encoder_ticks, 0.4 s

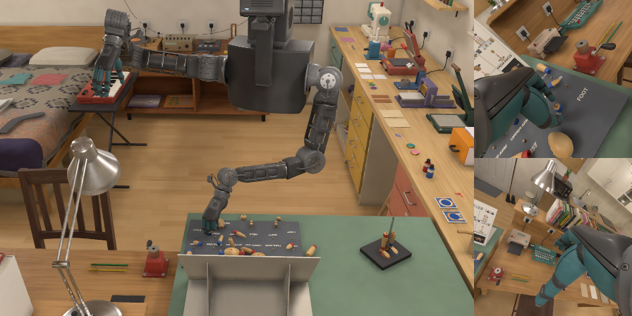R joints 107 79 -67 103 -93 94 -156, 478 -434 610, 0 0 -100, 100 0 0, 96, tips 15 -12 123, 21 106 124, 4 106 125, -13 107 122. L joints 16 -1 -57 83 -14 -66 51, 446 -117 33, 0 -3 -100, -98 20 -1, 19, tips 15 -23 125, 15 -71 125, 7 -44 74, -10 -40 66. Torso joints 762. Base. Camera 1705 370 1186, -82 -24 -52, -29 96 0
3264,2945,1290,3223,992,3122,268,96,15,-12,123,21,106,124,4,106,125,-13,107,122,2235,2036,1398,2991,1890,1299,2629,19,15,-23,125,15,-71,125,7,-44,74,-10,-40,66,762,0,0,2048

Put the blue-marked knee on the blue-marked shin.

3265,2944,1291,3222,992,3123,268,96,15,-12,123,21,106,124,4,106,125,-13,107,122,2260,2040,1369,2964,1906,1313,2654,19,15,-23,125,15,-70,125,7,-44,74,-10,-40,66,762,0,0,2048
